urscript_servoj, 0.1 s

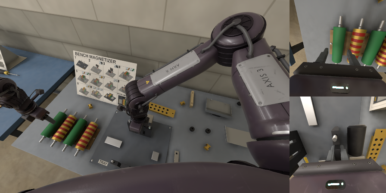R joints 102 8 -123 110 -57 1 123, 359 -8 922, 0 0 -100, 91 -41 0, 16. L joints 99 68 -125 79 -63 8 78, 465 490 909, 0 0 -100, -41 -91 0, 62. Torso joints 809. Base. Camera 129 -5 1510, 58 -7 -81, -12 -99 0
servoj([1.7862, 0.1431, -2.1440, 1.9207, -0.9889, 0.0228, 2.1484]) # right
rq_move(218) # right
servoj([1.7211, 1.1809, -2.1835, 1.3858, -1.1074, 0.1370, 1.3669]) # left
rq_move(112) # left
set_torso([0.809])
set_base([0.000, 0.000, 0.0000])

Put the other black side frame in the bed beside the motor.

servoj([1.7779, 0.1431, -2.1492, 1.9155, -0.9857, 0.0175, 2.1426]) # right
rq_move(254) # right
set_base([0.000, 0.000, -0.0004])
